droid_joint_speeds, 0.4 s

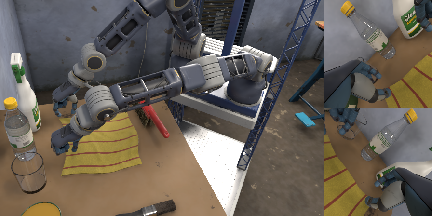R joints -3 34 -33 107 30 10 -7, 715 -365 949, 0 0 -100, 75 -66 0, 18, tips 13 18 104, 13 61 106, 5 36 63, -9 34 56. L joints -13 70 47 38 -31 46 -11, 844 -258 948, -8 -7 -99, -68 73 0, 18, tips 13 -18 105, 13 -61 105, 5 -36 62, -9 -34 55. Torso joints 512. Camera 1268 193 1615, -72 -28 -64, -43 90 9

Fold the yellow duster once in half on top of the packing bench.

[0.22, 0.09, 0.27, 0.06, 0.04, -0.23, -0.08, 0.78, 0.000, 0.000, 0.000, 0.000, 0.000, 0.000, 0.000, 0.000, 0.000, 0.000, 0.000, 0.000, 0.02, 0.07, -0.04, 0.10, -0.01, -0.16, 0.00, 0.78, 0.000, 0.000, 0.000, 0.000, 0.000, 0.000, 0.000, 0.000, 0.000, 0.000, 0.000, 0.000, 0.000]
